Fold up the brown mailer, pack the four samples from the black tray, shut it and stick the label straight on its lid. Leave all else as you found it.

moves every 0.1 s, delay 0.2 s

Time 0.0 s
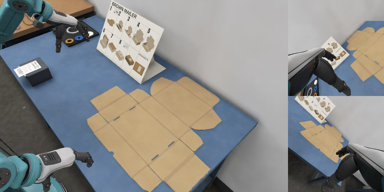C547 R444644311500600500578500563096t515488623i521606624m504606625e388612236 L430617424500600500422500437096t515512623i521394624m504394625e353610424

hold
R504501507500497500500t500504501i500495501m500495500 L497504505500503500500t500496501i500505501m500505500
R510503518500493500500 L493511513500507500500e484504519
R517506532501489500500t500504501i500494501m500495500 L490518522500511499500t500496501i500506501m500505500e473504532
R522507542501485499500t500506500i500495500m500495500 L487523529500514499500t500494500i500505500m500505500e465503538
R524508546501483499500t500506500i500495500m500495500 L484527532500516499500t500494500i500505500m500505500e461505534
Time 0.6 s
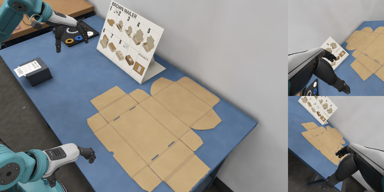C547 R448645318500600500572500570093t515492624i521600625m504601625e397611239 L428621429501600501417501445093t515508624i521400625m504399625e347611431

R525508546501483499500t500505500i500496500m500495500e546501531 L483528533500518499500t500495500i500504500m500505500e460507526
R526508547502483499500t500505500i500496500m500495500e537510538 L483528533499518499500t500495500i500504500m500505500
R526508548502482500500t500505500i500496500m500495500e531515544 L483528534499518499500t500494500i500504500m500505500
R526508548502482500500t500505500i500496500m500495500 L483528534500517499500i500504500m500505500
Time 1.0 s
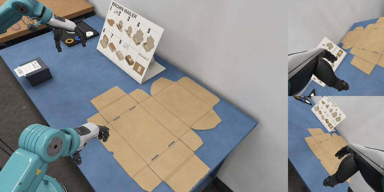C547 R459649337501600501553499585080t515499624i521594626m504595625e417612251 L421632442502600500406502467080t515501624i521406626m504405625e331614443

R525508549502482499500t500505500i500496500m500495500 L484528534500517498500t500495500i500504500m500505500
R525509549502482499500t500505500i500496500m500495500 L484528533500517498500t500495500i500504500m500505500
R525508549502482499500t500505500i500496500m500495500 L484526532500517499500t500495500i500504500m500505500
R523507546502483499500t500505500i500496500m500495500 L484525530500516499500t500495500i500504500m500505500
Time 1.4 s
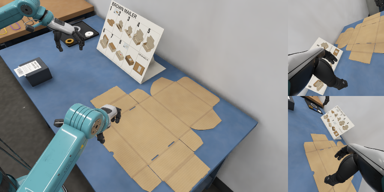C547 R470652357500600503529497596068t515505624i521588626m504588625e428617272 L414644456504600500400504492068t515494624i521412625m504411625e319615448

R521507543502485499500t500505500i500495500m500495500 L486523528501515499500t500495500i500505500m500505500
R518506536501487499500t500505500i500496500m500495500 L488520524501513499500t500495500i500505500m500505500
R514505528501490499500t500504500i500495500m500495500 L491515519500510499500t500496500i500505500m500505500
R509503518501494499500t500504500i500495500m500495500 L494510512500506500500t500496500i500505500m500505500
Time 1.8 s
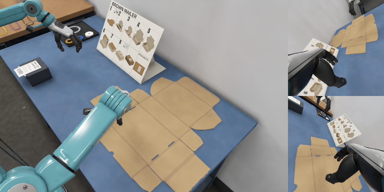C547 R479656376500600504505496600055t515512624i521582626m504581625e434615295 L408654469505600499401505515054t515488624i521418625m504419625e316614450

Rt500504500i500495500m500495500 Lt500496500i500505500m500505500
Rt500504500i500495500m500495500 Lt500496500i500505500m500505500
Rt500504500i500495500m500495500 Lt500496500i500505500m500505500
R500500500500500500500t500504500i500495500m500495500 Lt500496500i500505500m500505500
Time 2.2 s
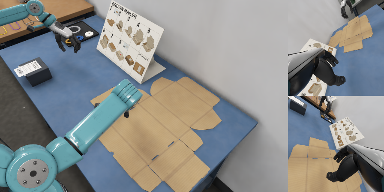C547 R481656380500600505502495600045t515516624i521577626m504576625e435613301 L407656471505600499402505519045t515484624i521424626m504424625e316613450

Rt500504500i500495500m500495500 Lt500496500i500505500m500505500
Rt500504500i500495500m500495500 Lt500496500i500505500m500505500
Rt500504500i500494500m500495500 Lt500496500i500506500m500505500
Rt500504500i500494500m500495500 Lt500496500i500506500m500505500
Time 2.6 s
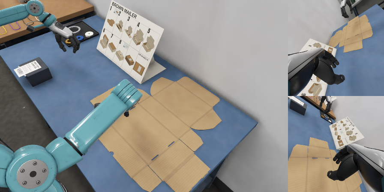C547 R481656380500600505502495600034t515521624i521570626m504570625e435613301 L407656471505600499402505519034t515479624i521430626m504430625e316613450

Rt500504500i500494500m500495500 Lt500496500i500506500m500505500
Rt500504500i500494500m500495500 Lt500496500i500506500m500505500 B502497500
Rt500505500i500494500m500495500 Lt500495500i500506500m500505500 B506490501
Rt500505500i500494500m500495500 Lt499495500i500506500m500505500 B511480501
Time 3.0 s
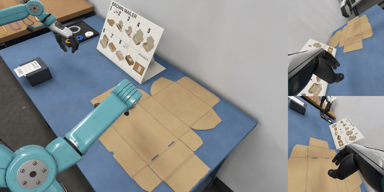C547 R481656380500600505502495600022t515525624i521563626m504563625e436613301 L407656471505600499402505519022t516475624i521437626m504437625e317613450

Rt500505500i500494500m500495500 Lt499495500i500505500m500505500 B517471502
Rt500505500m500495500 Lt500495500m500505500 B523462502
Rt500505500 Lt500495500 B527455503
Rt499505500 Lt500495500 B530450503
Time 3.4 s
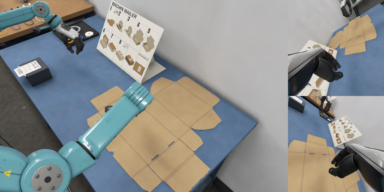C547 R494656375500600505501495600010t516531624i521556626m504557626e449613296 L419656467505600499402505518010t515469624i521444626m504443625e329613445

Rt499505500 Lt500495500 B532447503
Rt500503499i500498499m500499499 Lt500497499i500503499m500501499 B533444503
Rt500503500i500500499m499500500 Lt501493498i500505498m500502499 B533444503
Ri500501500 Lt500499500i500499500m500499500 B532446503
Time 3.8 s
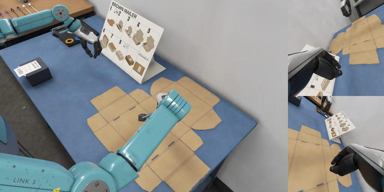C547 R519656368500600505500495600003t515537624i521555625m504555625e475613288 L443656458505600499402505517003t515463624i521445625m504445625e354613436

Rm500501500 Li500498501 B530450503
Lm500499501 B527455503
B523461503
B519469502
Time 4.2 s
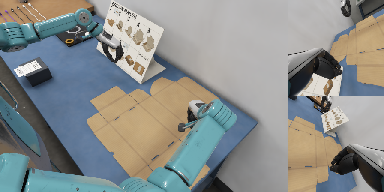C547 R544656360500600505500495600002t515539625i521556625m504555625e500613280 L467656450505600499401505516002t515462624i521445626m504444625e377613427

B513478501
B507487501
L498500501500500499500
hold
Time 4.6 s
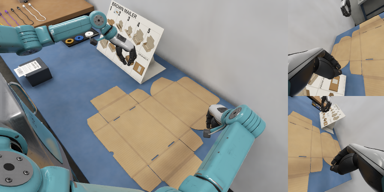C547 R555657357500600505499495600002t515539625i521556625m504556625e512613277 L478656446504600499401504516002t515462624i521445626m504445626e388613423

hold
hold
hold
hold
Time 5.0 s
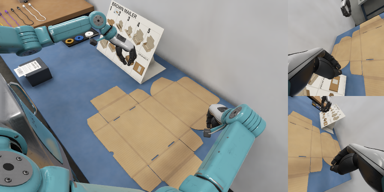C547 R555656357500600505499495600002t515539625i521556625m504556625e511613277 L478656446505600499401505516002t515462624i521445626m504445626e388613423

hold
hold
R500504500e499505501 L500504500e501505499
R500512500e499515502 L500512500e502515498
R500522500e499523502 L500522500e502524498
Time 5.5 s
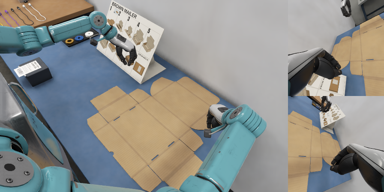C547 R555657357500600505499495600002t515539625i521556625m504556625e511614277 L478657446505600499401505516002t515462624i521445626m504445626e388614422

R500527500e499527502 L501527500e502527498
R500526500e500526501 L500525500e501526499
R500521500e501524500 L500521500e500525500
R500519500e502523500 L500519500e500524501
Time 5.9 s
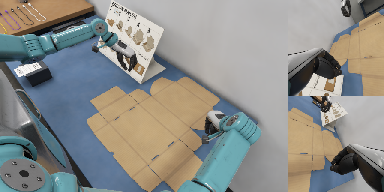C547 R555668357500600505499495600002t515539625i521556625m504556625e511624278 L478668446505600499401505516002t515462624i521445626m504445626e389624421

R500516500e502523499 L500516500e500523502
Re503518499 Le499518503
hold
hold
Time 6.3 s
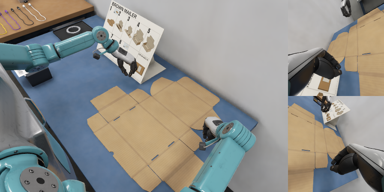C547 R555673357500600505499495600002t515539625i521556625m504556625e512634277 L478673446505600499401505516002t515462624i521445626m504445626e388634422

hold
hold
hold
R500509500 L499510499
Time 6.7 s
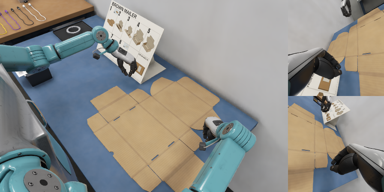C547 R555673357500600505499495600002t515539625i521556625m504556625e512634277 L478673446505600499401505516002t515462624i521445626m504445626e388634422

R499519499 L499519498
R498528498 L498528498
R499533498500499500500 L498533498
R498535498 L498535497
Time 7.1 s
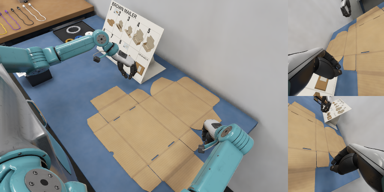C547 R554680357500600505499495600002t515539625i521556625m504556625e510636278 L477680446505600499401505516002t515462624i521445626m504445626e388636421

R498534499 L498534497
R498528499 L498528498
R499519500 L500520499
R499510500 L500511499
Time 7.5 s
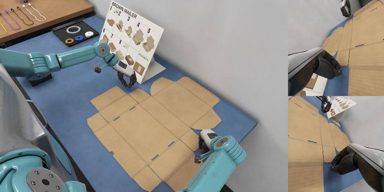C547 R554693356500600505498495600002t515539625i521556625m504556625e507638280 L477693445505600499401505516002t515462624i521445626m504445626e389640417

R498505500 L500505498
R495502500 L499501495
R493501500 L499501493
R490501499t501499500 L496501493
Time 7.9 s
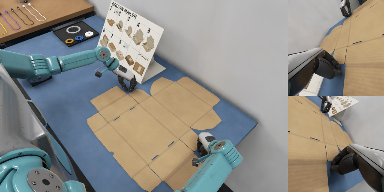C547 R553696356500600505498495600001t514539624i521556625m504556625e506639280 L476696444505600499401505516002t515462624i521445626m504445626e389640416

R487501497 L491500493
R482501495 L484500492
R478501493 L479500492
R477501492 L477501492
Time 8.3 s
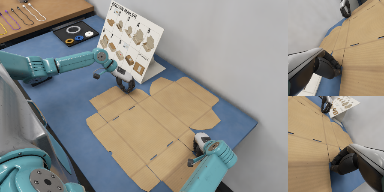C547 R548696355500600505498495600001t515539624i521555625m504556625e504642276 L473696440505600499401505516001t515461624i521445626m504445626e384642415

R478501492 L478501492
R482501494t501498500i501501500 L482500494
R488500496 L487499496
R496496498t502498501 L494495500
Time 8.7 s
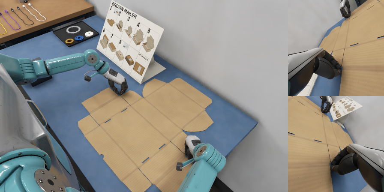C547 R538696352500600505498495600001t515539624i521555625m504556625e500645268 L463696437505600500401505516001t515461624i521445626m504445626e374644415

R502491499i500501500 L499492503
R503492500t500504499i499498499m500499500 L501493503
Rt499501499i499500500m500500501
Rt499500500
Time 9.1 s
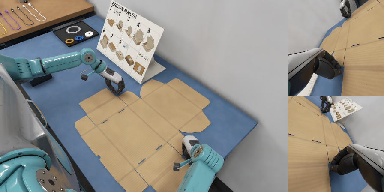C547 R538694352500600505498495600002t516538624i521555625m504555625e501645267 L462694438505600499401505516001t515462624i521445626m504445626e372643416

Ri500501501
L500500500
R500495501501498500500t500494500i500506500m500506499 L501495500500501500500t500505500i500494500m500495500
R499487503501495501500t500488500i500512500m500512499 L502486499499504499500t500511500i500489500m500489500
R498483506503491501500t500484500i500516500m500516500 L506483498499509498500t500516500i500484500m500484500
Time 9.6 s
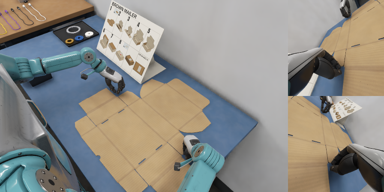C547 R538693352500600506497494600005t515537624i521557625m504557626e501644267 L463693438505600499401505516004t515463624i521444626m504444626e372643416

R497487509504486501500t500482500i500517500m500517500 L509487496498514496500t500518500i500483500m500484500
R497491512505482502500t500485500i500514500m500514500 L512492494497518495500t500516500i500484500m500485500
R496493513506480502500 L513493495497520494500i500490500
R496494513506481502500 L513494495498519494500
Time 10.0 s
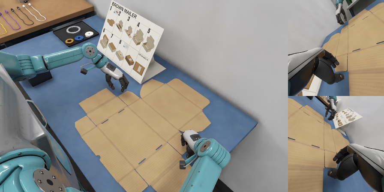C547 R537687356496599511475488596048t515515625i521578625m504579625e504642271 L467687436511599494408512537047t515484624i521422626m504422626e376640418

R497495512505482502500 L511495495498517495500
R497496510504485501500 L509495496498515496500
R498497508503488501500 L507496497499512497500
R499498505502492501500 L505497498499508498500
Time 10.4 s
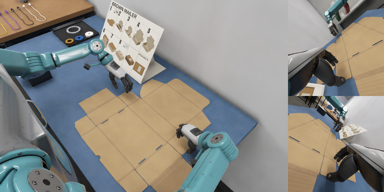C547 R535685361491598517455481587052t515513624i521580625m504581625e507638280 L471685434515598489419519556053t515487624i521419626m504419626e386638419

hold
hold
hold
hold
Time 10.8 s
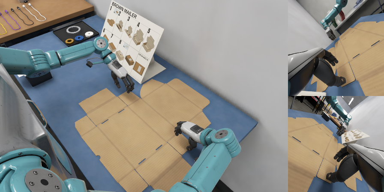C547 R535684362489598518449479583053t515513624i521580625m504581625e508637284 L472684433516598487424521561053t515487624i521419626m504419626e389637420

R500500500
Lt500501500i500499500m500501499
Lt500506501i499493501m500511495
Lt500515501i497485501m500527481
Lt500519499i495479498m501532463
Lt500518498i495484497m502522459
Lm501509472
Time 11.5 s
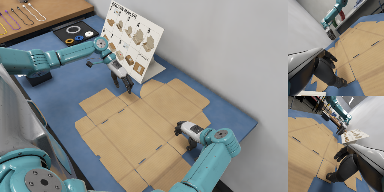C547 R535684362489598518449479584053t515513624i521580625m504581625e508637284 L472684433516598487424521561061t515501625i518403626m505447604e389637420

Li499497499
Lm500501495
hold
Rt500499500i500502500m500499500
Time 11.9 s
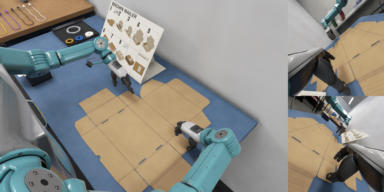C547 R535684362489598518449479584053t515513624i521580625m504581625e508637284 L472684433516598487424521561072t515512623i515394624m506456576e389637420

Rt500494501i499508501m500490497
Rt500485501i497516501m501471479
Rt500480499i495517499m502466460
Rt500482497i495516497m502477457
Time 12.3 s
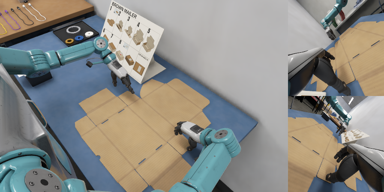C547 R535684362489598518449479584057t515506626i520590627m505566618e508637284 L472684433516598487424521561072t515512623i515394624m506456574e389637420

Rm501492476
Ri499505499m500497491
Rm500500495
hold
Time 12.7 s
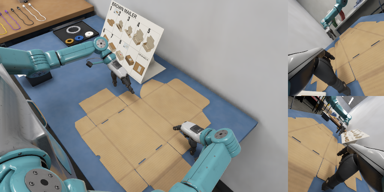C547 R535684362489598518449479584071t515488623i515606624m506543578e508637284 L472684433516598487424521561072t515512623i515394624m506456574e389637420

Rm500501498
hold
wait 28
R502513501500500499500t500511502i500489502 L502514501t500490501i500504501
R504524502t500516501i500483500 L503525503t500485502i500510502
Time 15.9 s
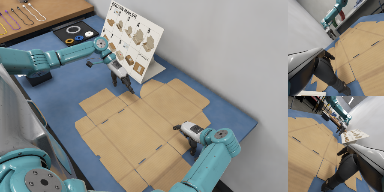C547 R535684362489598518449479584072t515488623i515606623m506544574e508637284 L472684433516598487424521561072t515512623i515394624m506456574e389637420

R503519502t500516498i500484496 L503520502t500486499i500512501
R501507502t500513491i500488488 L501506501501500500500t500489493i500513495
Rt500509489i500495492 Lt500489486i500511491
Rt500502495i500496492 Lt500496494i500507491
